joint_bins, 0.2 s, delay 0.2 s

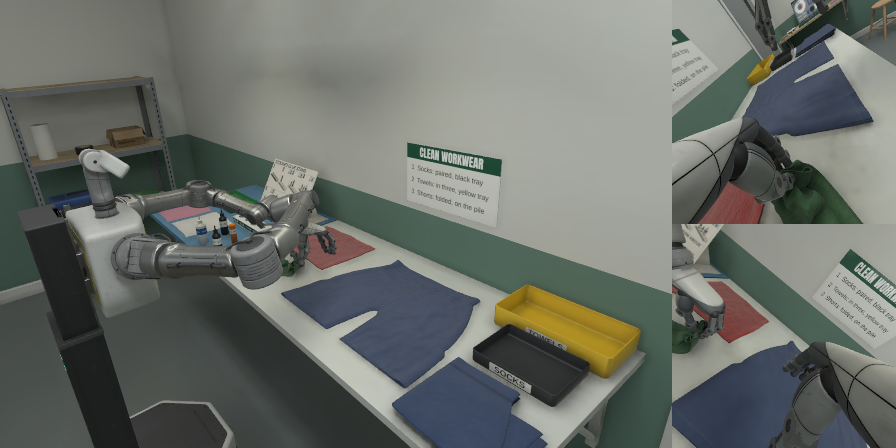R joints 66 88 -55 112 -102 64 -139, 580 -324 191, 0 0 -100, 100 8 0, 104, tips 9 -10 133, 25 111 135, 6 113 135, -12 113 132. L joints 79 34 -77 96 73 -47 17, 662 -81 65, 0 -1 -100, -43 90 -1, 2, tips 18 -45 133, 25 -63 135, 7 -63 135, -11 -58 131. Torso joints 632. Base. Camera -167 -1429 851, 56 73 -38, 78 -63 -6

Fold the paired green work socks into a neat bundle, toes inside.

128 128 128 128 128 128 128 255 128 128 128 128 128 128 128 128 128 128 128 128 122 141 135 138 141 137 106 0 129 118 125 127 133 126 128 130 127 128 127 128 128 128 128 128
